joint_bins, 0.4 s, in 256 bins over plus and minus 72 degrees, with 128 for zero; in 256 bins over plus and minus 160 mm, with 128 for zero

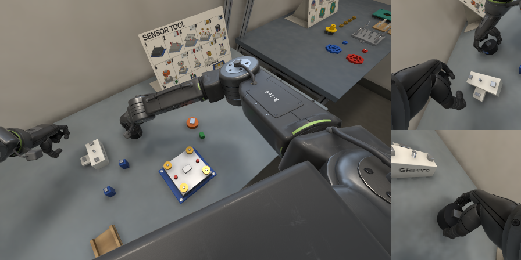R joints 77 14 -106 83 46 -44 57, 545 65 27, 0 0 -100, 82 58 0, 59, tips 12 4 105, 20 76 105, 5 74 105, -8 34 55, -18 33 50. L joints 107 70 -125 118 62 -38 39, 491 257 131, 0 0 -100, -92 40 0, 20, tips 14 -17 90, 14 -62 92, 5 -36 62, -8 -34 55, -18 -32 50. Torso joints 748. Base. Head -23 57. Camera 118 -25 584, 50 -21 -84, -39 -92 0

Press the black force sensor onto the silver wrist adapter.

128 128 128 128 127 127 129 119 129 144 126 127 120 127 128 120 127 128 129 126 129 128 126 128 128 128 128 128 128 128 64 128 128 128 128 128 128 128 128 128 128 128 128 128 128 128 128 128 128 128 128 128
